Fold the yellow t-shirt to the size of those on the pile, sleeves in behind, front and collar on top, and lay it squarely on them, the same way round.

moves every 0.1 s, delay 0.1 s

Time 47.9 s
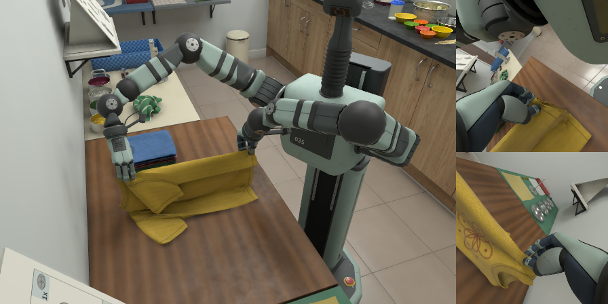C536 R427666445500600500534500406000t513538602i519549605m502550605r489544602e469597513 L514666475500600500533500406000t514461602i518450605m503452604r489455602e566594403

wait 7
L502500500
R502500500
R502501500 L502501500
R502502499 L502502499
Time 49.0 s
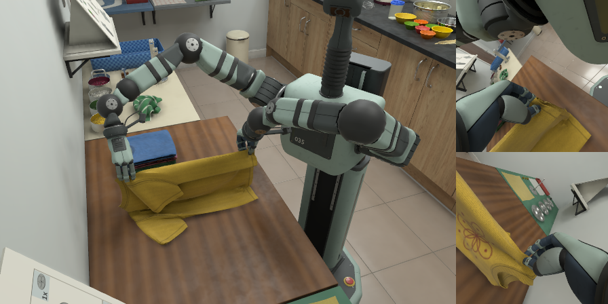C536 R427666445500600500535500406000t513538602i519549605m502550605r489544602e469597513 L514666475500600500533500406000t514461602i518450605m503452604r489455602e566594403

R502502498 L503502498
R502502498 L503503498
R502503497 L503504497
R503504497 L503504497501501501500
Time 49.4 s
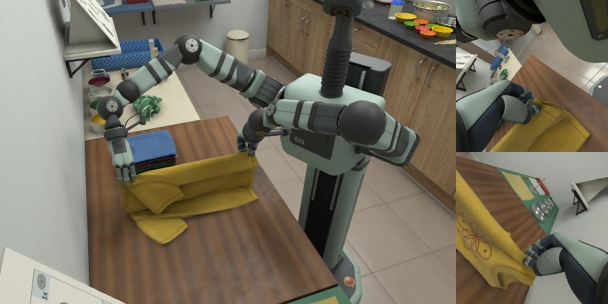C536 R427667444500600500534500406000t513538602i519549605m502550605r489544602e469597512 L515668474500600500533500406000t514461602i518450605m503452604r489455602e566594402

R503505496 L503505496
R504506494501500501500 L503506495501500500500
R504506493 L504507494
R504507492501500500500 L504508492501500501500
